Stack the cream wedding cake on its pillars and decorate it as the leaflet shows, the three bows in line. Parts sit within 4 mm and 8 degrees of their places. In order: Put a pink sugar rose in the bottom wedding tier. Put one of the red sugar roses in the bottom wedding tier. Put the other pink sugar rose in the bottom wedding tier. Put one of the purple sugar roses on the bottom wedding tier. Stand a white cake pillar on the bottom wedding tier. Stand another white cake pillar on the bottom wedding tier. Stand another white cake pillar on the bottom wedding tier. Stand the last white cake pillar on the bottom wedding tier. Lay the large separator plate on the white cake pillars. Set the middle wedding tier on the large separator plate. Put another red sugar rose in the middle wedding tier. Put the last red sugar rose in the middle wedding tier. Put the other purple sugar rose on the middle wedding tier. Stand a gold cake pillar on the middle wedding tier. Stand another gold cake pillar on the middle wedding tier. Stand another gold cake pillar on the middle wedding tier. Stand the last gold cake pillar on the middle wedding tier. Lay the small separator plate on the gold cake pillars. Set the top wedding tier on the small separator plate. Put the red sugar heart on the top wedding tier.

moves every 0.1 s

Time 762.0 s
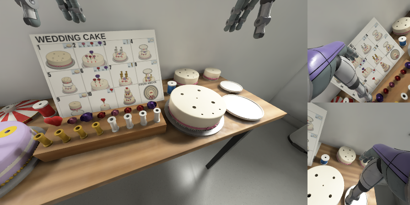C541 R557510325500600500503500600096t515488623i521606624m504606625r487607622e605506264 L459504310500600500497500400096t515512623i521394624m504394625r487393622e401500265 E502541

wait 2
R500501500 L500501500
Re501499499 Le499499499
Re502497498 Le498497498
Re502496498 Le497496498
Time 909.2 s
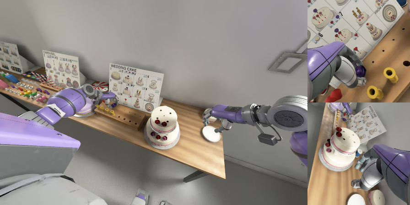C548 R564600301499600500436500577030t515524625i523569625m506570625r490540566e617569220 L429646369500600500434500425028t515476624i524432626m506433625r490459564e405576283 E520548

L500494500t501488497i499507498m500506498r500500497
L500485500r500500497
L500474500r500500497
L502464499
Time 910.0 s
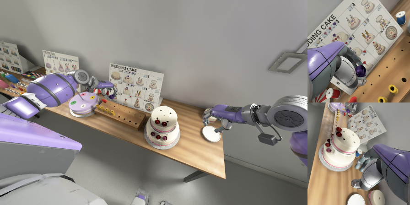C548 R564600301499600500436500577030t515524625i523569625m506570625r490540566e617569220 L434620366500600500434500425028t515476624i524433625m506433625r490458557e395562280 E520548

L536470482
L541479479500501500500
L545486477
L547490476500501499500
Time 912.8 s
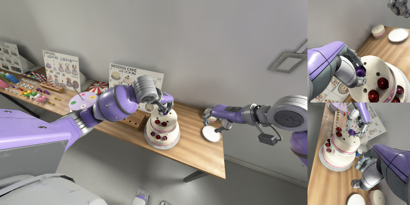C548 R564600301499600500436500577030t515524625i523569625m506570625r490540566e617569220 L516607325500600497431498428028t515476624i524433625m506433625r490458557e431586294 E520548

L500508500
L500508500
L500507500
L500506500
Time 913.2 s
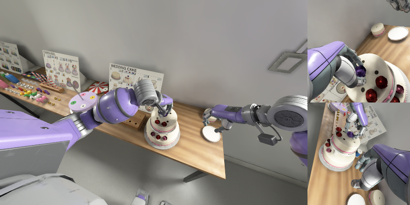C548 R564600301499600500436500577030t515524625i523569625m506570625r490540566e617569220 L516611325500600497431498428028t515476624i524433625m506433625r490458557e430587292 E520548

L500504500
L500502500
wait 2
Lt501494499i500503500m500503500
Lt501500500i500501500m500501500
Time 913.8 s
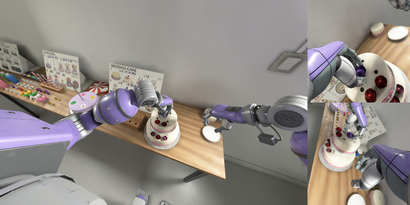C548 R564600301499600500436500577030t515524625i523569625m506570625r490540566e617569220 L516612325500600497431498428028t515476624i524433625m506433625r490458557e430588292 E520548

Lt500501500i500499500m500499500
Lt500501500i500498500m500498500
Lt500502500i500498500m500497500
Lt500502500i500497500m500497500
Lt500506500i500493500m500493500r500501503
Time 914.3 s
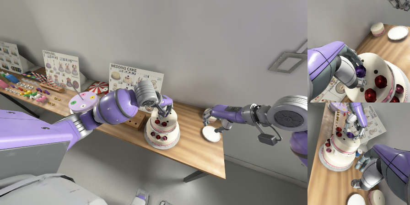C548 R564600301499600500436500577030t515524625i523569625m506570625r490540566e617569220 L516612325500600497431498428034t515479625i524430626m506430626r490458557e430588292 E520548

Lt500504500r500501505
Lr500501505
Lr500501505
Lr500501504
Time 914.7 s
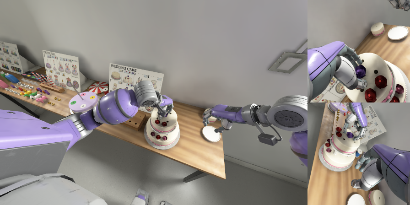C548 R564600301499600500436500577030t515524625i523569625m506570625r490540566e617569220 L516612325500600497431498428044t515483625i524424626m506424626r490459562e430588292 E520548

Lr500501503
L500495500r500500502
L500486500
L500475500
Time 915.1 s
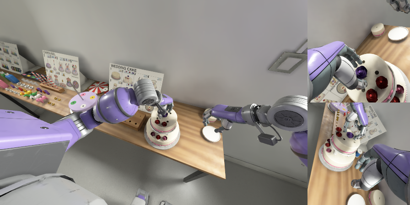C548 R564600301499600500436500577030t515524625i523569625m506570625r490540566e617569220 L516609325500600497431498428044t515483625i524424626m506424626r490460566e431587293 E520548

L499466500500499500500
L493464502500498500500e502485516
L484467505500497500500
L473479508500497500500
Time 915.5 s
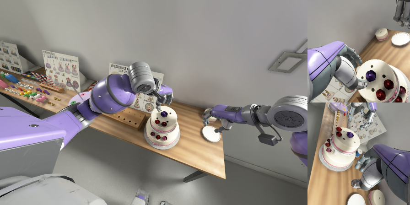C548 R564600300499600500436500577030t515524625i523569625m506570625r490540566e616568220 L513594326500600497433498426044t515483625i524424626m506424626r490460566e431581298 E520548

L463495511500496500500
L458510512500496501500
L457519513500497501500
L457523513501498500500
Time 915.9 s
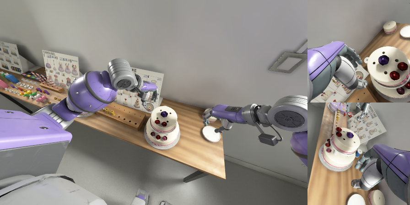C548 R564600301499600500436499577030t515524625i523569625m506570625r490540566e617568220 L495596331500600498437498422044t515483625i524424626m506424626r490460566e414577291 E520548

L458524513501497500500
L458524513500497500500
L459524513500497500500
L457525513501497500500
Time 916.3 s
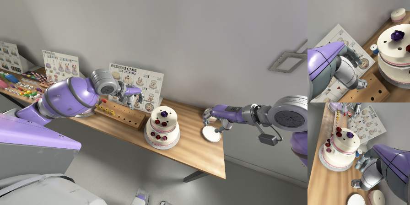C548 R564600301499600500436499577030t515524625i523569625m506570625r490540566e617568220 L477607337500600498440499420044t515483625i524424626m506424626r490460566e398569280 E520548

L457524513501497500500
L458524513
L458525513500497501500
L457525513501497501500
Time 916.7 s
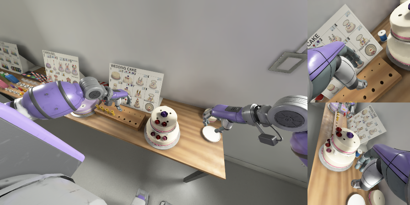C548 R564600301499600500436499577030t515524625i523569625m506570625r490540566e617568220 L458618342500600499443499418044t515483625i524424626m506424626r490460566e390559273 E520548

L457524512501497500500
L459523512500497500500
L460523512500497500500
L466520510
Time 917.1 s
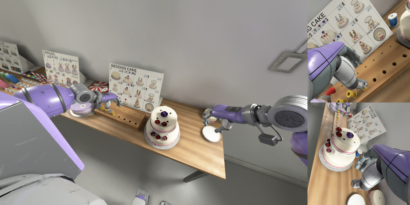C548 R564600301499600500436499577030t515524625i523569625m506570625r490540566e617568220 L440628348500600499447500415044t515483625i524424626m506424626r490460566e387552271 E520548

L476514507501498501500
L486508504
hold
hold
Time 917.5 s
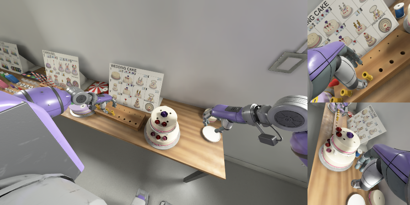C548 R564600301499600500436500577030t515524625i523569625m506570625r490540566e617568220 L433632350500600500448500414044t515483625i524424626m506424626r490460566e387553271 E520548

hold
L500500500
L500505500t500494500i499506500m500506500
L500514500500500499500
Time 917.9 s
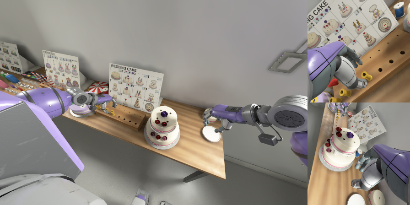C548 R564600301499600500436500577030t515524625i523569625m506570625r490540566e617568220 L433634350500600500448500414038t515480625i524427626m506427626r490460566e387554271 E520548

L500520500t500495500i500506500m500506500
L501520500t500499499i500502499m500501499
L500516500t500494499i500504499m500503499r500500499
Lt500498500i500501500m500501500r500501500
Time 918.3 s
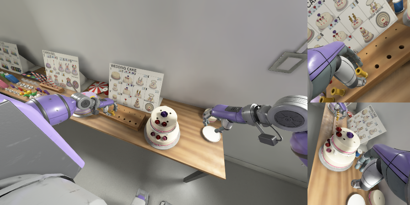C548 R564600301499600500436500577030t515524625i523569625m506570625r490540566e617568220 L433641350500600500448500414028t515475624i524432625m506431625r490460565e389561270 E520548

L500501500t500499500m500501500r500501500
Lt500495499i500503499m500503499r500500499
Lt500500501i500501500m500501500r500499500
Lt500497500i500504500m500504500
Lt500497501r500500501
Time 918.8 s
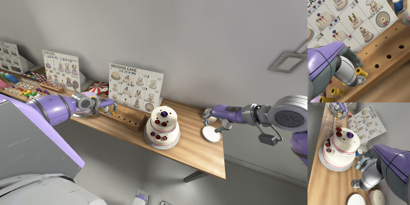C548 R564600301499600500436500577030t515524625i523569625m506570625r490540566e617568220 L433641350500600500448500414024t515473624i524434625m506433625r490460566e389562270 E520548

Lt500495500i500504500m500504500
Lt500496500i500504500m500504500
Lt500495499i500504500m500504500
Lt500495500i500504500m500504500
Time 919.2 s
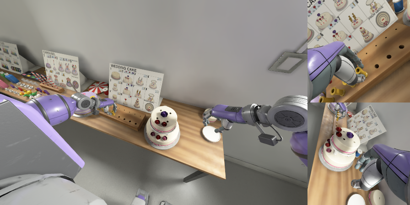C548 R564600301499600500436500577030t515524625i523569625m506570625r490540566e617568220 L433641350500600500448500414014t515468624i524439625m506439625r490460566e389562270 E520548

Lt500498500i500505500m500504500
Li500501500m500501500
Lt500494498i499502499m500501499r500500499
Lt501489496i499503498m500503498r500500497
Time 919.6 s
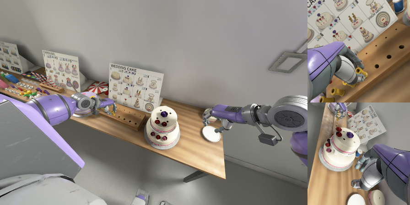C548 R564600301499600500436500577030t515524625i523569625m506570625r490540566e617568220 L433641350500600500448500414012t515467625i524440626m506440625r490460566e389562270 E520548

L500495500t501489496i499504498m500504498
L500485500t501489497i499506498m499506498r500500497
L500475500t501490497r500500497
L500467500r500500497
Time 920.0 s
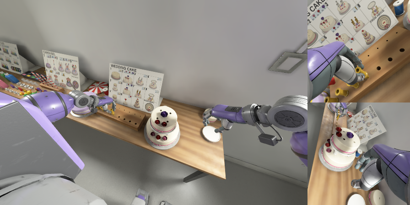C548 R564600301499600500436500577030t515524625i523569625m506570625r490540566e617568220 L433635350500600501448501414010t515465624i524441625m506440625r490460562e388556270 E520548

L504460499r500500497
L511455498e498435518
L521456496499501500500r500499497e505434521
L531461493e506461512
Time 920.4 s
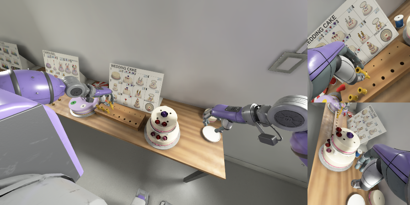C548 R564600301500600500436500577030t515524625i523569625m506570625r490540566e617568220 L438617349500600501448500415010t515465624i524441625m506440625r490459558e387531277 E520548

L538470491e505488505
Re500500500 L538478492r500499499e506493510
Re499500500 L540486492e513485520
L545487492
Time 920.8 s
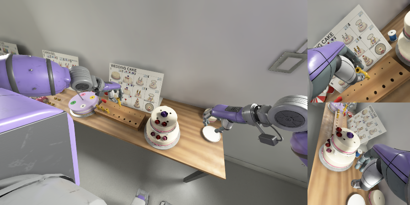C548 R564600301500600500436500577030t515524625i523569625m506570625r490540566e617569221 L455606346500600500448500415010t515465624i524441625m506440625r490458557e390525282 E520548

L548489491r499499499
L550488490
L549488489
L549488489
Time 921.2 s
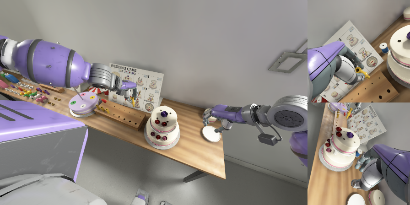C548 R564600301500600500436500577030t515524625i523569625m506570625r490540566e616569220 L476601341500600500448500415010t515465624i524441625m506440625r489457556e402516296 E520548

L550488490
L550489490500501499500
L550490490
L547494490e543493521
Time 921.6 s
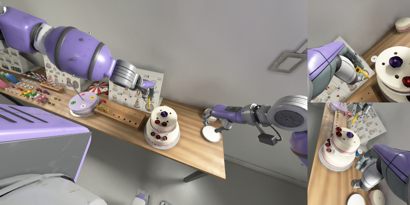C548 R564600301500600500436500577030t515524625i523569625m506570625r490540566e616569220 L499596337500600500447500415010t515465624i524441625m506440625r489457556e420510308 E520548

L542499492e538502518
L531505494e528507514
L516509497e517509509
L505506499
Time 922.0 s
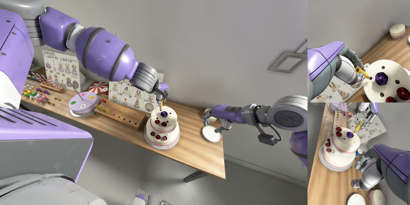C548 R564600300499600500436500577030t515524625i523569625m506570625r490540566e616569220 L512598334500600500447500415010t515465624i524441625m506440625r489457556e433511314 E520548

hold
L500500500
hold
L500501499
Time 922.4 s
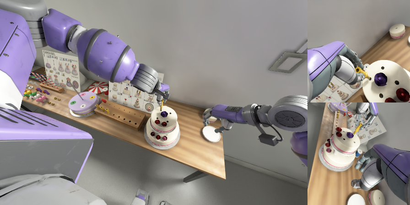C548 R564600300500600500436500577030t515524625i523569625m506570625r490540566e616569220 L512598334501600500447500415010t515465624i524441625m506440625r489457556e434512314 E520548

L499501498503500500500
L499502497505500500500
L500503498504500500500t500490497
L500504499
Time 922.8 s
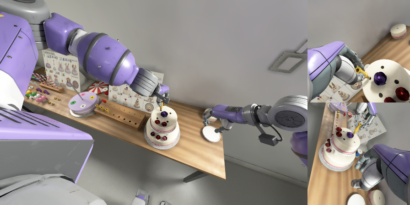C548 R564600300499600500436500577030t515524625i523569625m506570625r490540566e617569220 L512599333501600505447505415010t515465624i524441625m506440625r489457556e434513315 E520548

L500504500
L500505500
L500507500
L500508500
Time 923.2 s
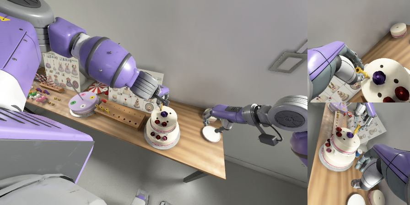C548 R564600300499600500436500577030t515524625i523569625m506570625r490540566e616569220 L512602333501600505447505415010t515465624i524441625m506440625r489457556e434515315 E520548

L500509500
L500510500
L500510500
L500509500m501506497
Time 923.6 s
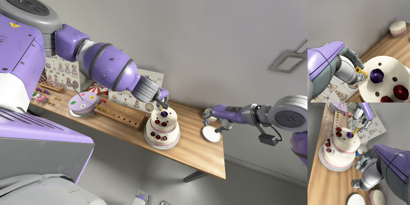C548 R564600300499600500436500577030t515524625i523569625m506570625r490540566e616569220 L512606333501600505447505415010t515465624i524441625m506440625r489457556e435518316 E520548

L499506500
L500503500
hold
hold
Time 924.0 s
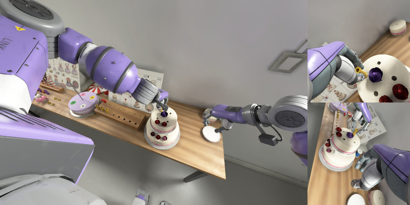C548 R564600300499600500436500577030t515524625i523569625m506570625r490540566e616569220 L512607333501600505447505415010t515465624i524441625m507440625r489457556e436519316 E520548

Li499504499
Lt500495499i500502500m500503499
Lt500501500i500500499m500500501
Li500499500m500499500
Lt500502500i500498500m500498500
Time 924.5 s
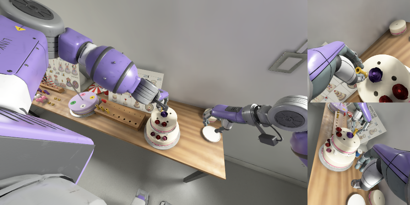C548 R564600300499600500436500577030t515524625i523569625m506570625r490540566e616569220 L512607333501600505447505415013t515467624i524440625m507439625r489457556e436519316 E520548

Lt500502500i500498500m500498499
Lt500503500i500497500m500497500
Lt500506500i500494500m500494500r500502504
Li500494500r501503506
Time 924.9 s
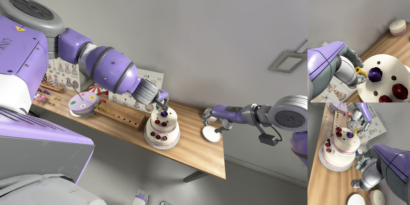C548 R564600300499600500436500577030t515524625i523569625m506570625r490540566e616569220 L512608333501600505447505415023t514472624i524435625m507434625r489459558e436519316 E520548

Lr501502508
hold
L500493500r500500504
L500483500m499500500
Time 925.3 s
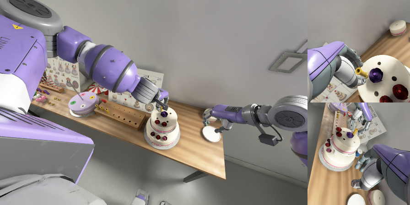C548 R564600300499600500436500577030t515524625i523569625m506570625r490540566e616569220 L512605333501600505447505415027t514474624i524432625m507432625r490460565e435518316 E520548

L499471500
L497461500
L491458502499500501500
L482462505t501501500
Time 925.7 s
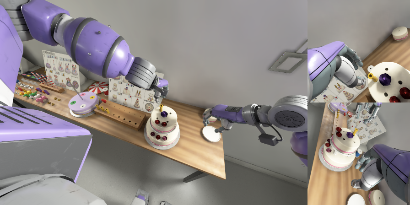C548 R564600300499600500436499577030t515524625i523569625m506570625r490540566e616569220 L509589333500600505447504415027t514474624i524432625m506432625r490460566e430507311 E520548

L469474508499500500500
L459493510499500500500
L454510511
L453521512499499500500
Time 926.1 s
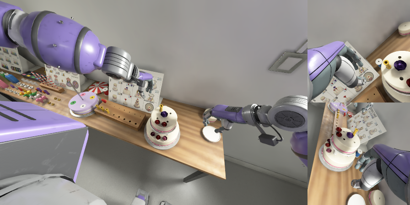C548 R564600300499600500436499577030t515524625i523569625m506570625r490540566e617569220 L491588338501600504447503415028t515475624i524432625m506432625r490460566e413507302 E520548

L455527511
L455530511499500501500
L455529511499500501500
L455529511e473526476
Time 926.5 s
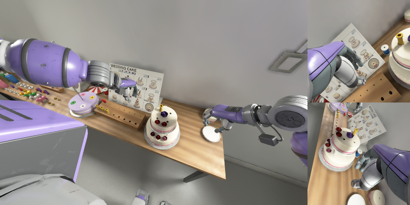C548 R564600300499600500436499577030t515524625i523569625m506570625r490540566e616569220 L471600343500600502447502415028t515475624i524432625m506432625r490460566e398518292 E520548

L456529510e479526478
L456529510499500500500e483520480
L455529511e487516483
L455530511e490515486
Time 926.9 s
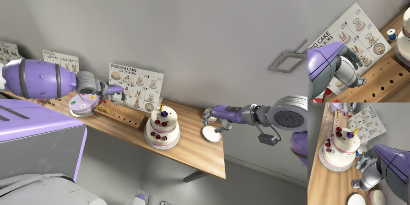C548 R564600300499600500436500577030t515524625i523569625m506570625r490540566e616569220 L452614347501600501447501415028t515475624i524432625m506432625r490460566e391528283 E520548

L455529511500499500500e494511491
L456528511499499500500e500502500
L461525509
L471519507
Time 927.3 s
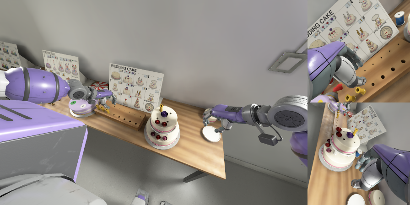C548 R564600301500600500436500577030t515524625i523569625m506570625r490540566e617569220 L434625351501600500448501415028t515475624i524432625m506432625r490460566e390529283 E520548

L477516506500500501500e524474532
L478514506e534470538
L479511507e529485530
L482512504
